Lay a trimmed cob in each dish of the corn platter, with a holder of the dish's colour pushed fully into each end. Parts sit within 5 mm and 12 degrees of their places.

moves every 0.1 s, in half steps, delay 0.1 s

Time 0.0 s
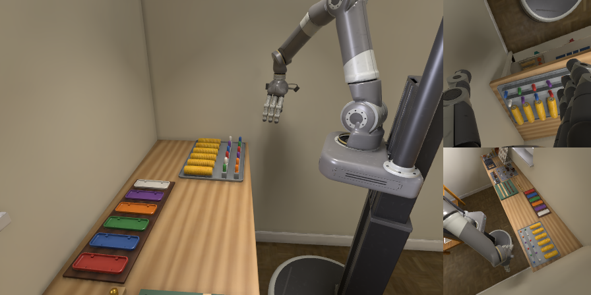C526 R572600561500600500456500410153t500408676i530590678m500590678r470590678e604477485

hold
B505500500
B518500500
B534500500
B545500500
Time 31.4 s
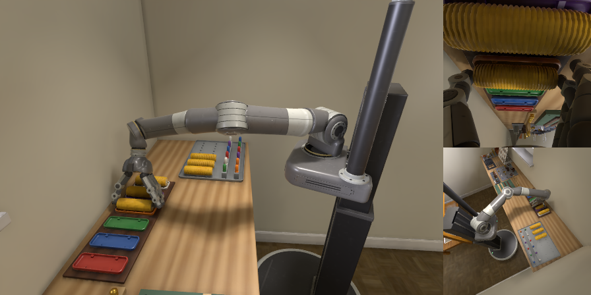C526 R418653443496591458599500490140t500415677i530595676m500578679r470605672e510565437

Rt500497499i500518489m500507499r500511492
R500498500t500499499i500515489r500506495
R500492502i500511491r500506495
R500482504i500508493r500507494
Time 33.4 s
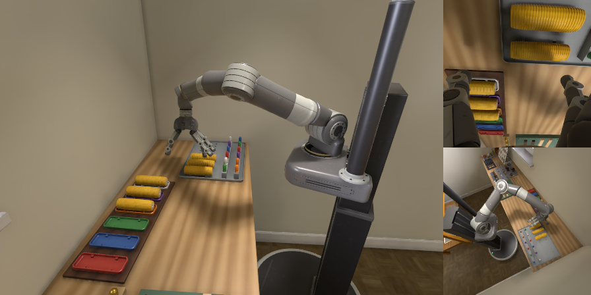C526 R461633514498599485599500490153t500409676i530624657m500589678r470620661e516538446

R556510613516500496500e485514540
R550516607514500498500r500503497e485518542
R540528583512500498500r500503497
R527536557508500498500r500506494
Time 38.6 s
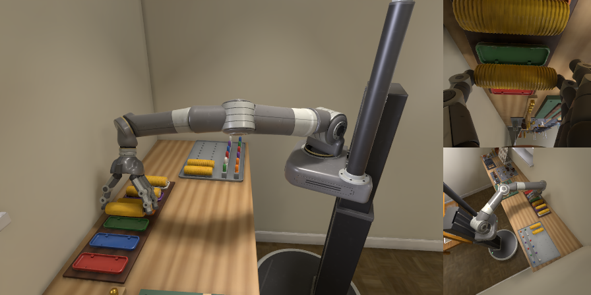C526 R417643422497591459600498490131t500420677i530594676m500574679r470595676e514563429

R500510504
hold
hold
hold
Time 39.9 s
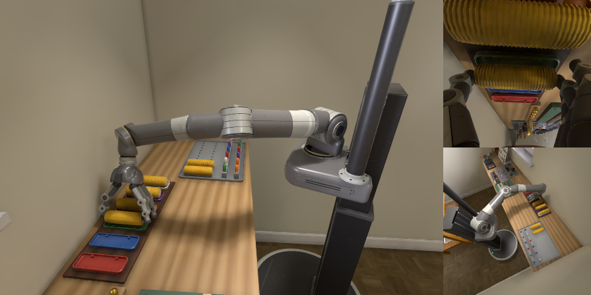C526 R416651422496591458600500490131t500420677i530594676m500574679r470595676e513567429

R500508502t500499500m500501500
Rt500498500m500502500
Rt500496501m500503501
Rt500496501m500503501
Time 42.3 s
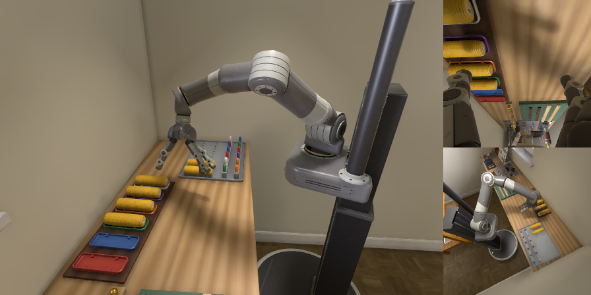C526 R463624464494594467598499480153t500409676i530625657m500588678r470619662e534528422

R584472586508506496500e522464516
R584472586508506494500
R584472586508506494500
R586474586508506496500
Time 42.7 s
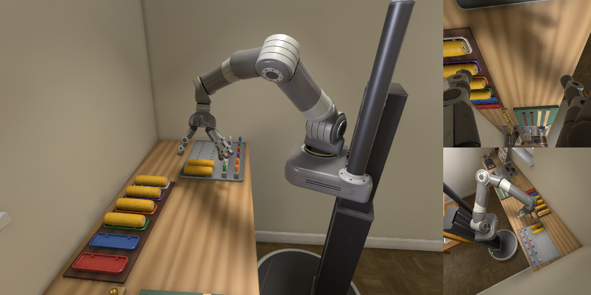C526 R482618482494596472597499475153t500409676i530625657m500588678r470619662e540519426

R586476586508506496500
R584476588506506496500
R584478588508506496500
R582478586508506496500
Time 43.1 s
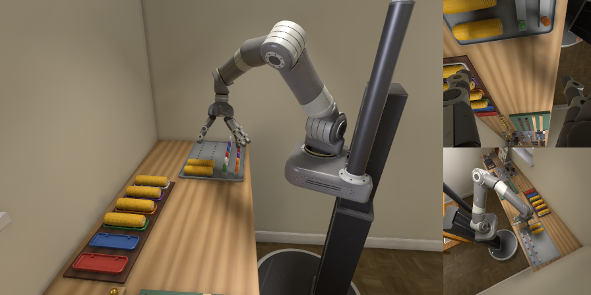C526 R501612501494597477596499471153t500409676i530625657m500588678r470619662e544511433

R576482578508506496500
R567488571506506496500
R553492557506504496500
R541496545506504496500
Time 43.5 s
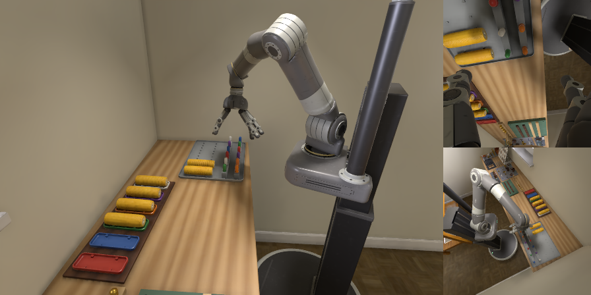C526 R516609517495598481594498466153t500409676i530625657m500588678r470619662e546506441

R527502529
R514506516
R506504508
hold
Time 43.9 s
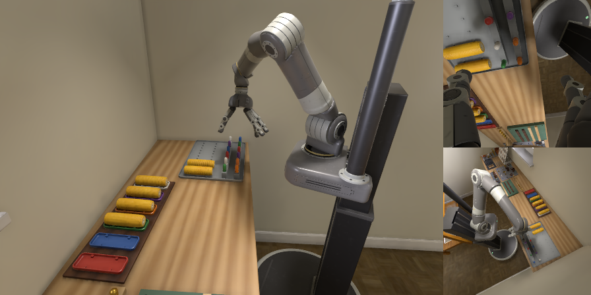C526 R522610523496599483594498465153t500409676i530625657m500588678r470619662e545506444

hold
hold
B500500498
B500500492
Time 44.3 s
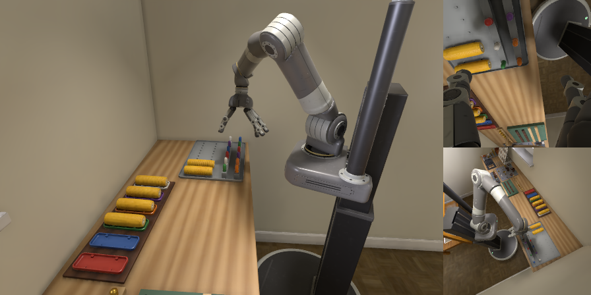C526 R522610523496599484594498465153t500409676i530625657m500588678r470619662e545506444

R500500500 B500500483
B500500474
B500500467
B500500459
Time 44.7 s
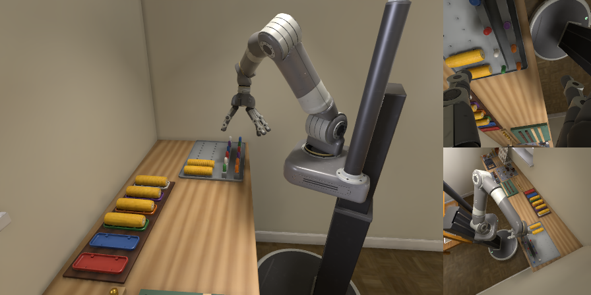C526 R525610528495599484592498460153t500409676i530625657m500588678r470619662e544506448

R502500502 B500500451
B500500445
B500500439
B500500433
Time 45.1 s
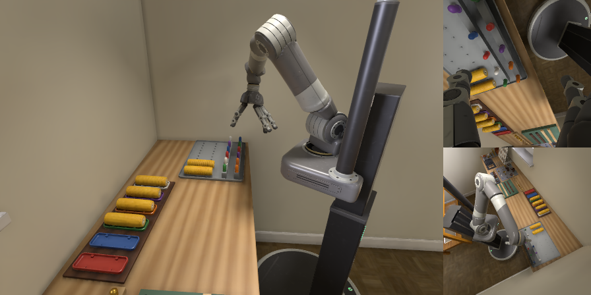C526 R537610541493599485584498446153t500409676i530625657m500588678r470619662e543506458

R500500500500502500500 B500500429
B500500425
B500500422
B500500421
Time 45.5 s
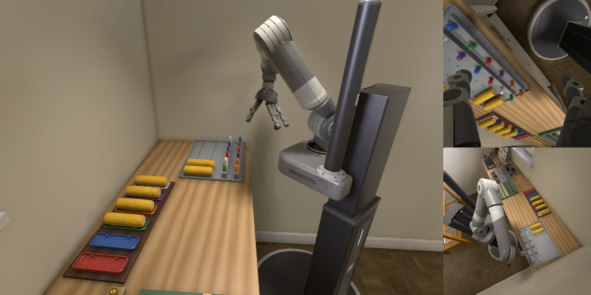C526 R556610557490599487569498428153t500409676i530625657m500588678r470619662e543506473

R502500500 B500500420
B500500420
B500500420
B500500422
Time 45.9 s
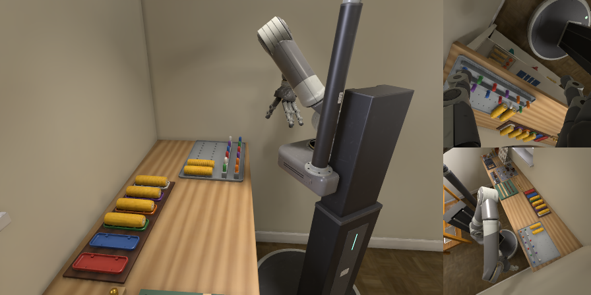C526 R582610568487599490550498413153t500409676i530625657m500588678r470619662e548506491

B500500425
B500500429
B500500433
B500500439
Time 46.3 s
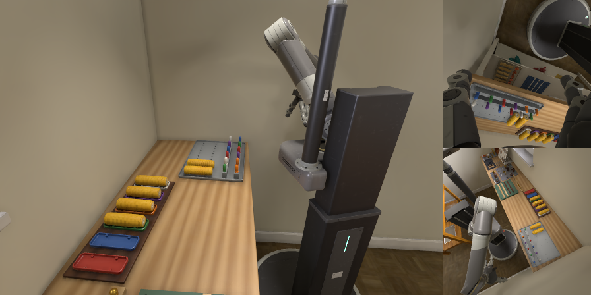C526 R606610572485599493528498404153t500409676i530625657m500588678r470619662e556506505

B500500445
R498500500 B500500451
B500500459
B500500466
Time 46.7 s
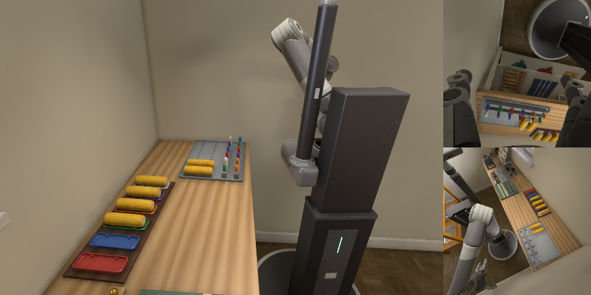C526 R624610572484599496512498401153t500409676i530625657m500588678r470619662e565506514

B500500475
B500500483
R498500500500498500500 B500500492
hold
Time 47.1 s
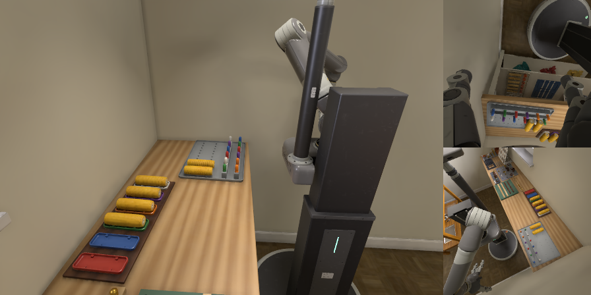C526 R632610571484599497505498400153t500409676i530625657m500588678r470619662e569506518

hold
hold
hold
B496500500
B484500502
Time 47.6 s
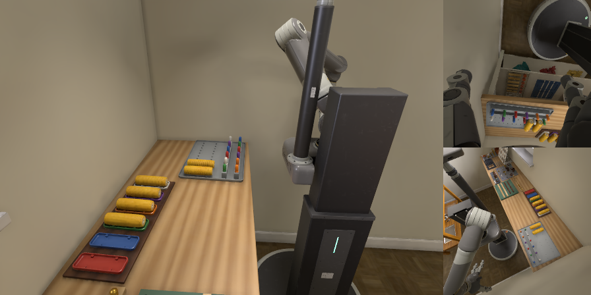C526 R632610571484599497506498400153t500409676i530625657m500588678r470619662e569506518

B470500504
B457500506
B448500507
B444500508
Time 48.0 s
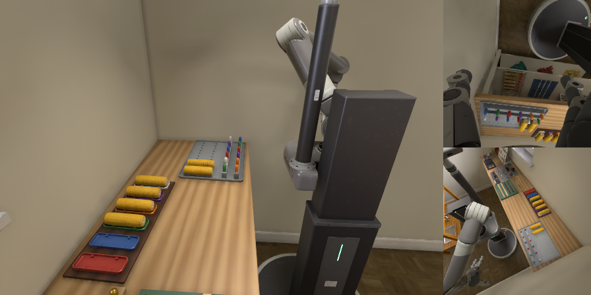C526 R630610559484599496507497400153t500409676i530625657m500588678r470619662e568506506

B445499508
B450499508
B458500504
B471500502
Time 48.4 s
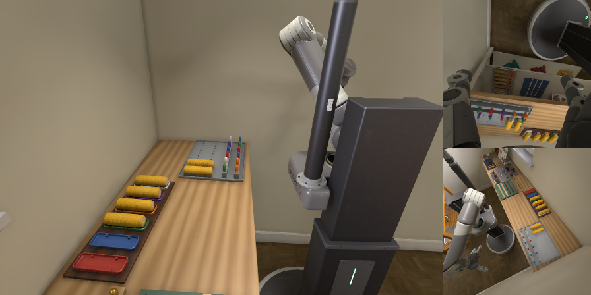C526 R627610535484599496510498401153t500409676i530625657m500588678r470619662e566506480

B486500502
B497500503
B501500507
B501500515
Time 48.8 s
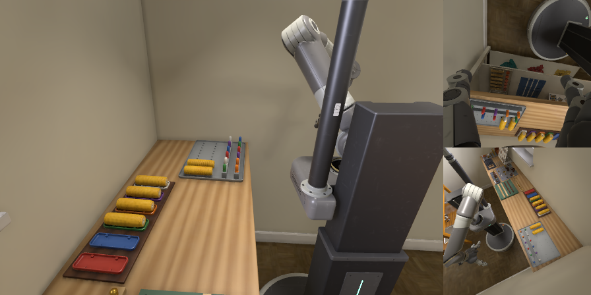C526 R626610527484599496510498401153t500409676i530625657m500588678r470619662e566506472

B500500522
B500500528
R498500500 B500500534
B500500541
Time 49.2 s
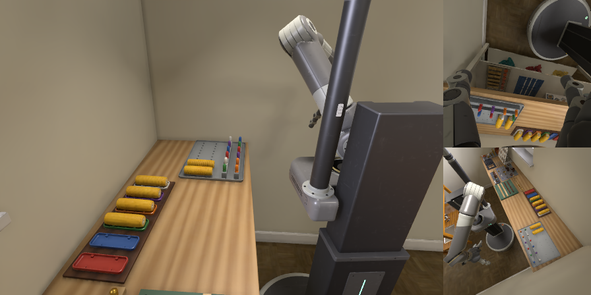C526 R619610528484599495516498401153t500409676i530625657m500588678r470619662e563506469

B500500547
B500500552
B500500557
R500500500 B500500562
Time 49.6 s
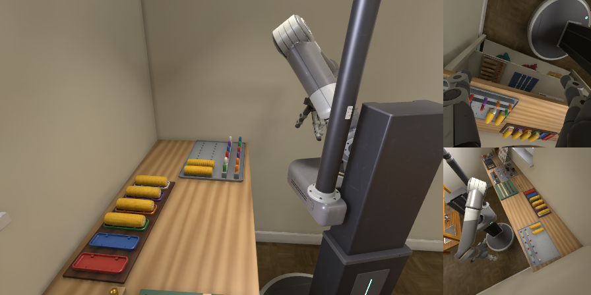C526 R604610528485599493530498405153t500409676i530625657m500588678r470619662e556506462

R498500500 B500500566
B500500570
B500500573
B500500576
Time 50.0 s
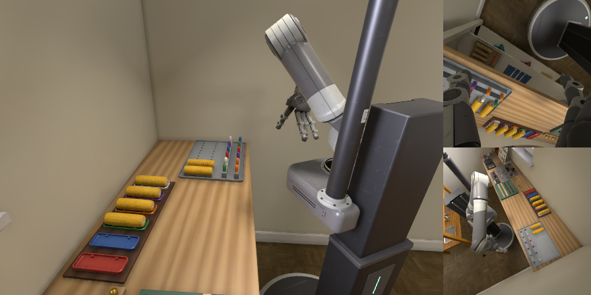C526 R581610524487599490549498413153t500409676i530625657m500588678r470619662e548506449

B500500578
B500500581
B500500583
B500500583
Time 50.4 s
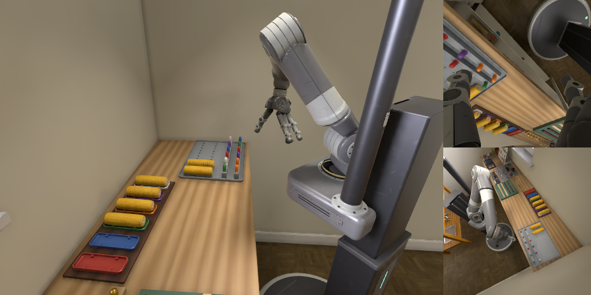C526 R557610514490599487568498427153t500409676i530625657m500588678r470619662e543506433

B500500582
B500500582
B500500581
B500500580
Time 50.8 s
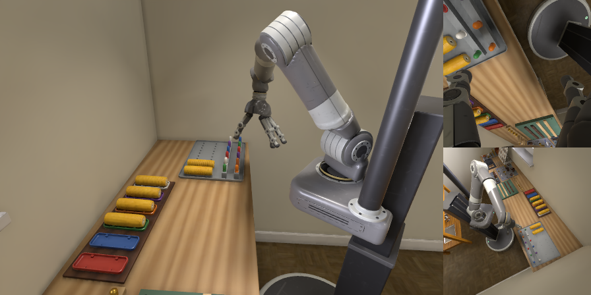C526 R535610497493599485585498447153t500409676i530625657m500588678r470619662e541506415

B500500578
B500500575
B500500571
B500500567
